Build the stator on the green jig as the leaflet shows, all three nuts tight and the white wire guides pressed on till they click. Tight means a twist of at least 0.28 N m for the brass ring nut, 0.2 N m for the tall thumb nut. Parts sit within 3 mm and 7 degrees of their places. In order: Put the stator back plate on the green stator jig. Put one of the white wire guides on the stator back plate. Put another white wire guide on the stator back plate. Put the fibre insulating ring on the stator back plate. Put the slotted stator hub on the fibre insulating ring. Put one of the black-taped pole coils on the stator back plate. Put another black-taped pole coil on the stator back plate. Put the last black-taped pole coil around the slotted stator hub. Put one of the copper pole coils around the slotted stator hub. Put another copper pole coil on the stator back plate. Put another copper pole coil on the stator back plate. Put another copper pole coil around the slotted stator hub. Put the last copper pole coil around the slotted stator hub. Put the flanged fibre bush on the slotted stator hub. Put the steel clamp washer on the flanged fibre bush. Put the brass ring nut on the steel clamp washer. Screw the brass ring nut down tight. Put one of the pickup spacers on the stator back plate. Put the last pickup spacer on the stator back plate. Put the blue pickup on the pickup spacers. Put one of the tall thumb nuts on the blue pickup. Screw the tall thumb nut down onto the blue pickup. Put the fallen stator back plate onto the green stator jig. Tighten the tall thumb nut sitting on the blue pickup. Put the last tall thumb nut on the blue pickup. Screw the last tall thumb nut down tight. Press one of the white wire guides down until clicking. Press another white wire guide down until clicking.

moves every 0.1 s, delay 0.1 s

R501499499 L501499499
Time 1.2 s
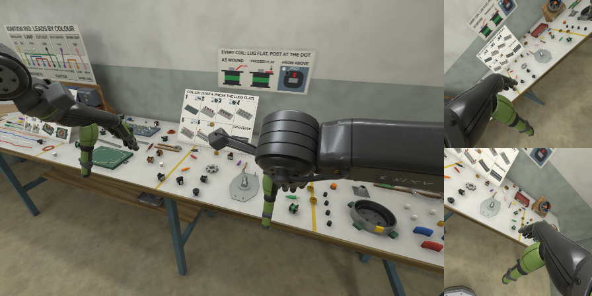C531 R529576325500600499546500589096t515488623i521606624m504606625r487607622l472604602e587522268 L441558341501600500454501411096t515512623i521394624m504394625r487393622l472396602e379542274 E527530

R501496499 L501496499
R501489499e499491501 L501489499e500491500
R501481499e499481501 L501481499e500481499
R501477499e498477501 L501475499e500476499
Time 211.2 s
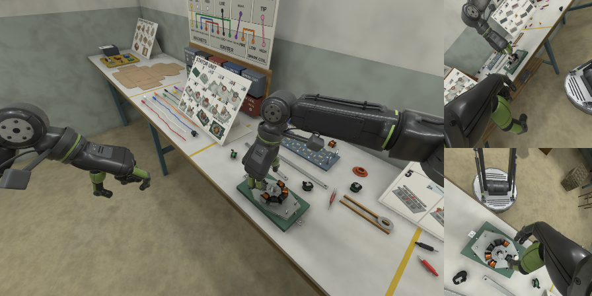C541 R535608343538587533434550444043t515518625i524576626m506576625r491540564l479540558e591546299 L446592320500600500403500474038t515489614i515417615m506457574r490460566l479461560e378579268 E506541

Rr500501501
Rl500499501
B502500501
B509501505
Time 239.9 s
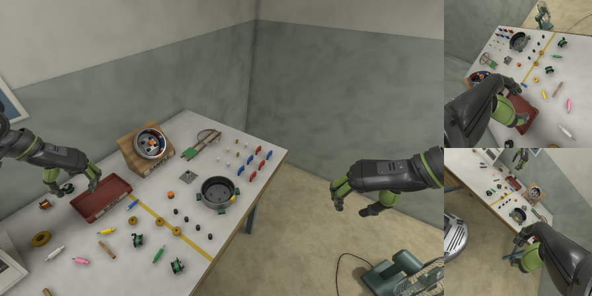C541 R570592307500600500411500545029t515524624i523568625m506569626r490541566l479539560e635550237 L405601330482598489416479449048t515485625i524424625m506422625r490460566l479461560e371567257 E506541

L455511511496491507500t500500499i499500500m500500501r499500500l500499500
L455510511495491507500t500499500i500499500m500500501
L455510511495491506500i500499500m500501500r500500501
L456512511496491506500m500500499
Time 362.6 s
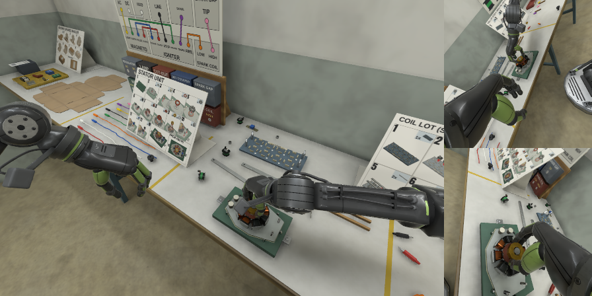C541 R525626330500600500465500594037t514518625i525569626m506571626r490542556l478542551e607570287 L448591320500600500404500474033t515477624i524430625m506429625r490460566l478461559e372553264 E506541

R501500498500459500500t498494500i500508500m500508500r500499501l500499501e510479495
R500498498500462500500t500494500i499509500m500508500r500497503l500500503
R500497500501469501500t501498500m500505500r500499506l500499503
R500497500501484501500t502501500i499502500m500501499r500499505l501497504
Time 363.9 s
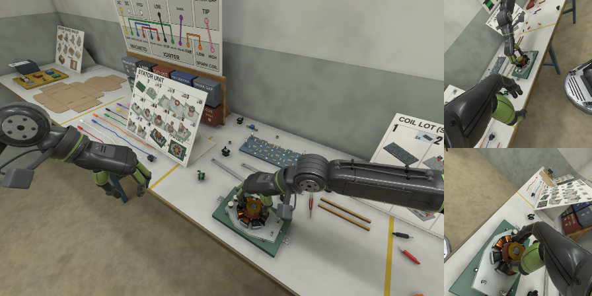C541 R524627330500600500415500553044t515516625i524576626m506576625r490540565l478539559e611560284 L448592320500600500404500474033t515477624i524430625m506429625r490460566l478461559e372553264 E506541

R501499499500505500500t500499500i500494500m500495500
R500499499500509500500i500494500m500495500e499499501
R500499498500513500500t500505499i500497499m500499499
R501499498500515500500t501518497i499492498m500494498r500501499l501500499
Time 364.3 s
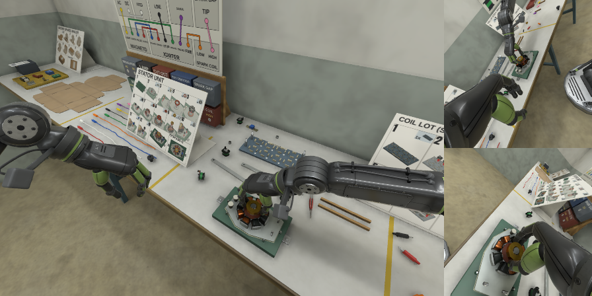C541 R524627330500600500420500561040t515516625i524570626m506571625r490540565l478539559e611560284 L448592320500600500404500474033t515477624i524430625m506429625r490460566l478461559e372553264 E506541

R502500499500515500500t503529493i498487496m500488496r500500497l501500497
R502499500500515500500t504532491i498484495m499484494
R502499500501513500500t505532491i498482495m499482494r500500497l501500497
R502499501501508500500t507532490m499481493r500500497
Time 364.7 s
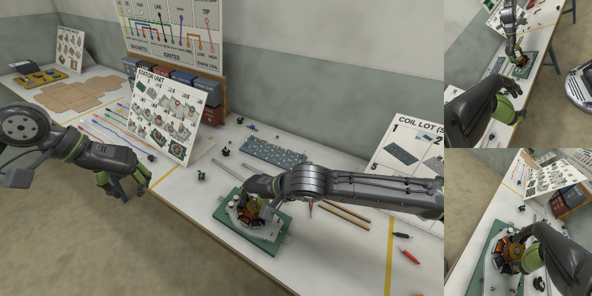C541 R524627330500600499436500577035t512520624i524569625m507572625r491540563l479539557e611563285 L448592320500600500404500474033t515477624i524430625m506429625r490460566l478461559e372553264 E506541

Ri497484495l500500498
Rt509533490r499500497l500500498
hold
R502499500500503500500t510533490r500501498l500501498
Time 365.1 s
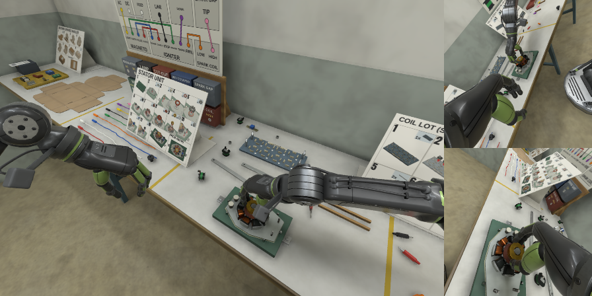C541 R524627330500600500441500581034t511520624i525567625m507571625r490540560l479539554e611564285 L448592320500600500404500474033t515477624i524430625m506429625r490460566l478461559e372553265 E506541

R502499500500509500500
R502499500500514500500
R502499500500516500500r499501498l500501499
R502499500500516500500e492503506
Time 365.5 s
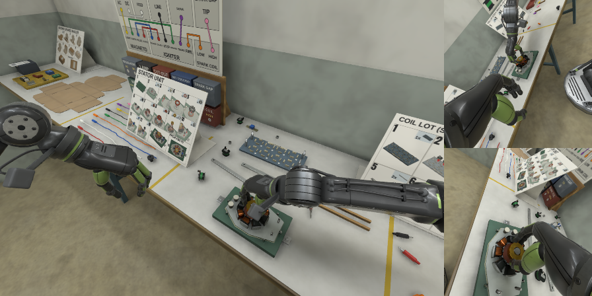C541 R524627330500600500450500587035t512520624i525567625m507571625r491541558l479540552e610566285 L448592320500600500404500474033t515477624i524430625m506429625r490460566l478461559e372553264 E506541

R503499499500516500500t511533489r500501499l500501499
R503499500500514500500
Ri496484495r500502499
hold
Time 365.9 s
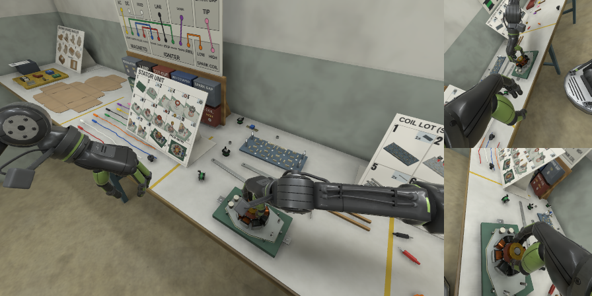C541 R524627330500600500470500595035t511520624i525567625m507572625r490542556l478541551e607568287 L448592320500600500404500474033t515477624i524430625m506429625r490460566l478461559e372553264 E506541

Rt513533490
hold
Rt508521495i497490497m499488496
R503499499500500500500t501504500i500498500m500498500
R503499499500492500500t499498500i500502500m500502500
R503500499500474499500t499497500i500503500m500504500
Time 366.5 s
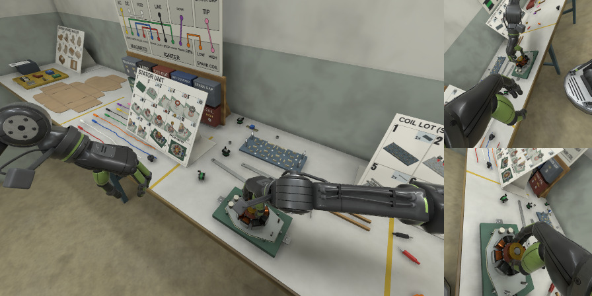C541 R524627330500600500471500596036t512519624i525568625m506572625r490543556l478542551e607568287 L448592320500600500404500474033t515477624i524430625m506429625r490460566l478461559e372553264 E506541

R502500498500461499500t500494499i500509499m500508499r500499501l500499501e513481492
R500499498500461500500t501494500i499511500m500508500r500499502e509473497
R500498499501464501500t502497500i498508500m500503500r500498506l501498505
R499497500501473501500t502501500i498502500r500499504l501499504
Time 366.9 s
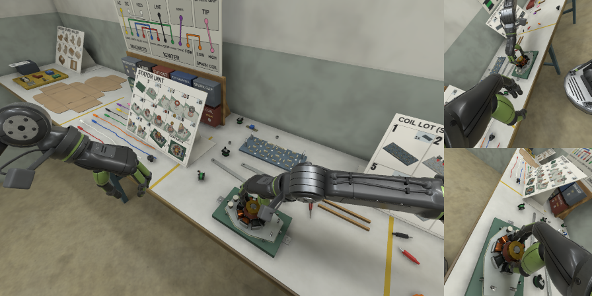C541 R525627330501600499430501572051t512513624i525578625m507580625r490542557l478541552e611561285 L448592320500600500404500474033t515477624i524430625m506429625r490460566l478461559e371553264 E506541

Rt502502500r500499506
R500499499500497501500r500499505l500500502
Ri500499500
Rl500500502
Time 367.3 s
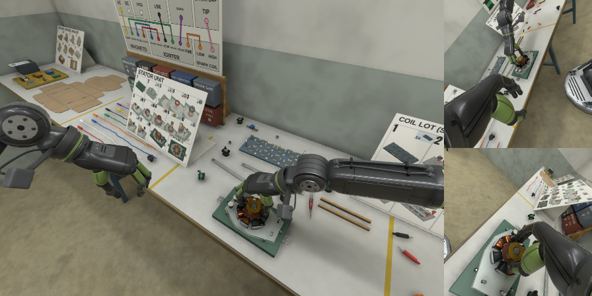C541 R524627330500600500415500553051t515514624i524580625m506580625r490540564l479540556e611557285 L448592320500600500404500474033t515477624i524430625m506429625r490460566l478461559e372553264 E506541

Rl500500502
Rt500505500i500495500m500495500r500500501l501500502
R501499499500502500500
R502499499500503500500t500505500i500495500m500495500
